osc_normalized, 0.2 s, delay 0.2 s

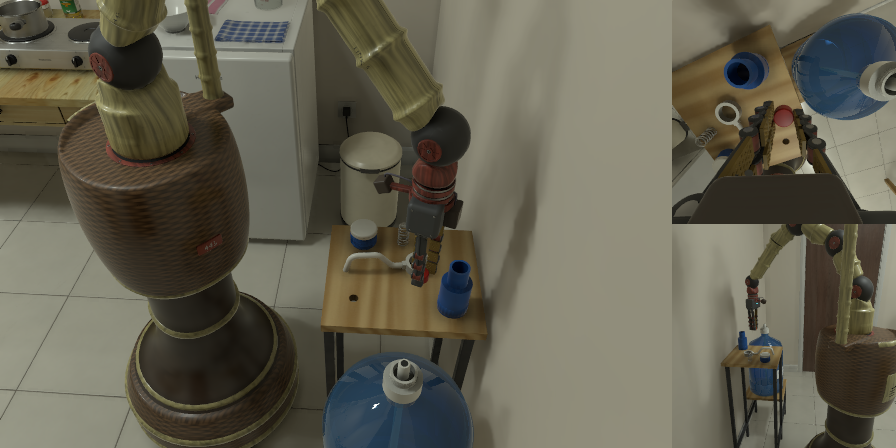R 619 196 143, 0 0 -100, 41 -91 0, 26. Base. Camera 1001 -329 853, -55 48 -69, 66 75 -1

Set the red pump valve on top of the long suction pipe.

[0.163, -0.242, 0.047, 0.000, 0.000, 0.000, 0.70, 0.000, 0.000, 0.000]
